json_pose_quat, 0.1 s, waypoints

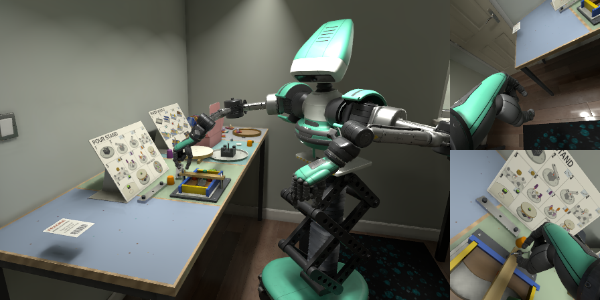R 610 -215 94, -1 0 -100, 86 -51 -1, 9, tips 15 30 124, 15 64 126, 6 44 74, -10 40 66, -21 39 59. L 445 413 175, 0 -1 -100, -94 34 0, 19, tips 15 -23 124, 15 -71 126, 6 -43 74, -10 -40 66, -21 -39 59. Base. Camera 927 1007 546, -37 -88 -29, -92 39 0
{"right": {"position": [0.610, -0.215, 0.094], "rotation": [0.001, -0.868, -0.496, 0.006], "gripper": 0.009, "thumb": [0.015, 0.030, 0.124], "index": [0.015, 0.064, 0.126], "middle": [0.006, 0.044, 0.074], "ring": [-0.010, 0.040, 0.066], "little": [-0.021, 0.039, 0.059]}, "left": {"position": [0.445, 0.413, 0.175], "rotation": [0.005, 0.575, -0.818, 0.006], "gripper": 0.019, "thumb": [0.015, -0.023, 0.124], "index": [0.015, -0.071, 0.126], "middle": [0.006, -0.043, 0.074], "ring": [-0.010, -0.040, 0.066], "little": [-0.021, -0.039, 0.059]}, "base": [0.000, 0.000, 0.000]}

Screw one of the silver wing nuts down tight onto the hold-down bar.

{"right": {"position": [0.610, -0.214, 0.089], "rotation": [0.003, -0.938, -0.348, 0.005], "thumb": [0.015, 0.029, 0.124], "ring": [-0.010, 0.040, 0.067]}, "left": {"position": [0.445, 0.414, 0.175], "rotation": [0.005, 0.580, -0.814, 0.007], "gripper": 0.020, "index": [0.016, -0.070, 0.126], "ring": [-0.010, -0.040, 0.065]}, "base": [0.000, 0.001, 0.000]}
